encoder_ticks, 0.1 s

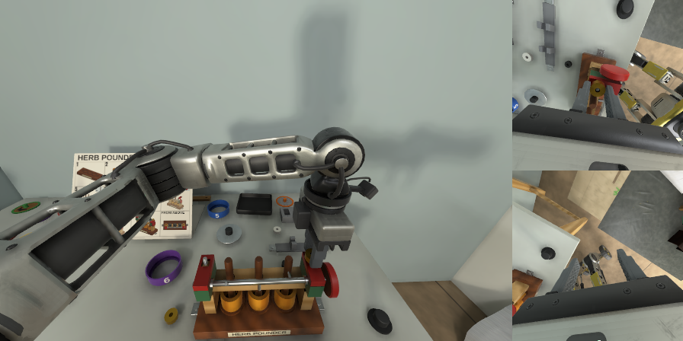R joints 126 88 -120 125 -85 94 66, 319 -359 150, 0 0 -100, -48 -88 0, 69. L joints 92 10 -80 97 -86 101 -166, 379 -25 186, 0 0 -100, -96 -29 0, 27. Torso joints 372. Base. Camera 129 24 477, 87 23 -44, 26 -97 0
3487,3045,682,3475,1081,3123,2798,69,3097,2166,1143,3154,1064,3193,159,27,372,0,0,2048

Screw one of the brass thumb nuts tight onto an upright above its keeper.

3487,3046,682,3475,1081,3123,2798,69,3098,2165,1143,3153,1065,3194,162,0,373,0,0,2048
